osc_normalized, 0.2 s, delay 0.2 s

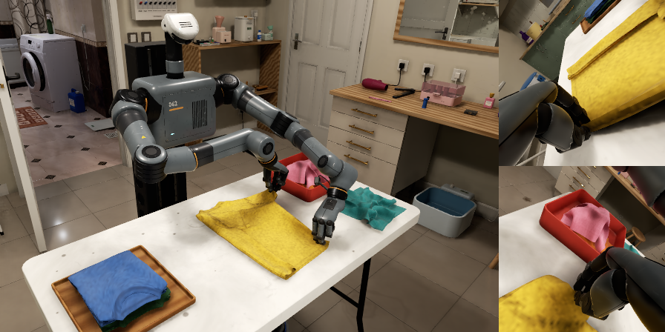R 451 127 72, 0 -9 -100, -1 100 -9, 0, tips 17 43 120, 24 57 123, 6 56 122, -14 42 56. L 714 85 17, 12 -7 -99, -20 98 -10, 0, tips 17 -41 122, 24 -56 124, 6 -54 123, -14 -43 56. Base. Camera 1250 -775 735, -64 63 -43, 69 73 4

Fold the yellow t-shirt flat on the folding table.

[0.001, -0.088, 0.032, 0.101, 0.004, 0.015, 1.00, 0.000, 0.000, 0.000, 0.000, 0.000, 0.000, 0.000, 0.000, 0.000, 0.000, 0.000, 0.000, 0.000, -0.021, 0.065, 0.056, 0.000, -0.027, 1.00, -0.006, 0.018, 0.006, 0.000, -0.011, 0.006, 0.000, -0.006, 0.002, 0.000, 0.000, 0.000, 0.000, 0.000, 0.000]
